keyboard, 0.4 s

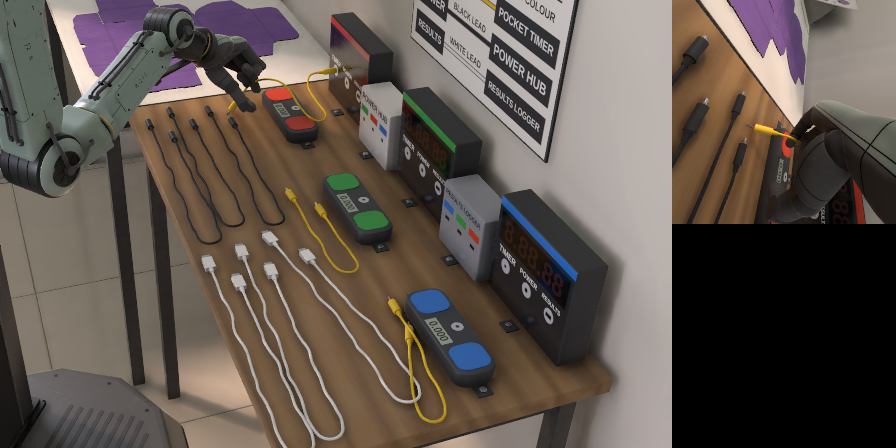R -126 870 1661, 63 78 -3, 6 -1 100, 38, tips 18 17 138, 20 95 139, 8 53 89, -13 49 80. Base. Camera 1702, 2 57 82, 100 -4 0

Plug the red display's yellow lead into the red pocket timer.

> a6 f7 w7 i2 e6 j22 thumb 1 0 -1
